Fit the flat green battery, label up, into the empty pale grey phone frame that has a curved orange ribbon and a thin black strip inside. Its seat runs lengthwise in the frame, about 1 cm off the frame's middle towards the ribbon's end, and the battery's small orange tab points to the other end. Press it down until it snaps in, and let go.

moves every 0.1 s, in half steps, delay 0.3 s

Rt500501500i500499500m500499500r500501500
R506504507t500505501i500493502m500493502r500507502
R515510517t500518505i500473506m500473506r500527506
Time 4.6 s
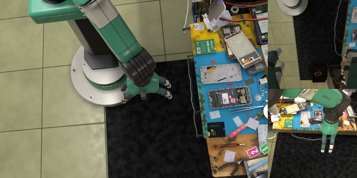C572 R475773327500600500600500507126t518426647i518574647m482574647r482426647e436665374

R528522533498500499500t500504500i500496500m500496500r500504500
R539532546t500501499i500501498m500501498r500499498
R552540558t500495497i500508496m500508496r500492496
R558544565497500501500t500501498i500502497m500502497r500498497
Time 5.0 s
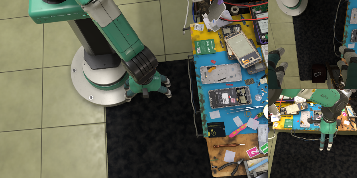C572 R478775330500600499600500507104t518438650i518557651m482557651r482443651e439666375

R562548571t500504499i500498499m500498499r500502499
R562548571498500499500t500507499i500496499m500496499r500504499
R565548569t500506500i500495500m500495500r500505500
R565550569t500505500i500494500m500494500r500506500
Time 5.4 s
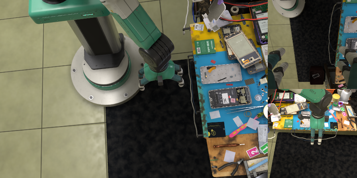C572 R490784343499600498600501507113t518436647i518564647m482564647r482436647e448669380

R564550567498500499500t500507500i500495500m500495500r500505500
R564550567t500507500i500494500m500494500r500506500
R564550567t500508500i500495500m500495500r500505500
R565552568499500497500i500495500m500495500r500505500
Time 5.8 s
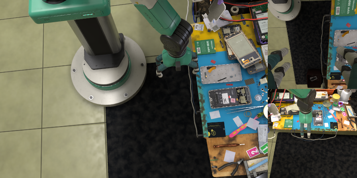C572 R503795358499600497600501507099t518443647i518558647m482558647r482442647e460676386

R565552563t500499500i500495500m500495500r500505500
R564552561498500499500t500499500i500496500m500496500r500504500
R560550555t500499500i500497500m500497500r500503500
R554546548t500499500i500497500m500497500r500503500
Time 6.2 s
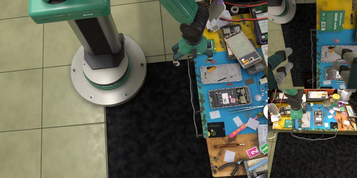C572 R517806372500600496600500507087t518450647i518552646m482552646r482448646e471686394

R540536536t500509501i500485500m500485500r500515500
R527526524t500501500i500498500m500498500r500502500
R518514514499500497500t500501500i500502500m500502500r500498500
hold
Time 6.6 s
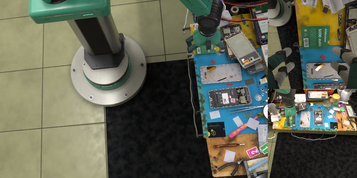C572 R528816382500600495600501507082t518449647i518547647m482547647r482453647e480697400

hold
hold
R499500502
R496506509
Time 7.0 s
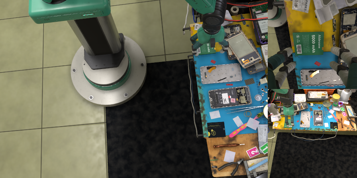C572 R531817384501600495600500507082t518450647i518548647m482548647r482452647e481699401

R491512518
R489520521
R489524521
R494524515
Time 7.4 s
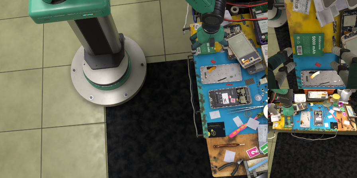C572 R530819386501600495600500507082t518450647i518549647m482549647r482451647e482699402

R497520507
R498512504
hold
hold
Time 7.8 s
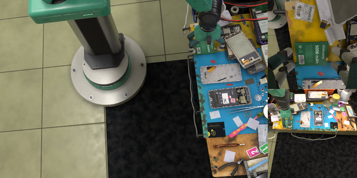C572 R528823389501600495600500507082t518450647i518549647m482549647r482451647e483701404

Rt500507500i500494500m500494500r500506500
Rt500513500i500488500m500488500r500512500
Ri500488500m500488500r500512500
Rt500499500i500493500m500493500r500507500
Rt500505499i500489499m500489499r500511499
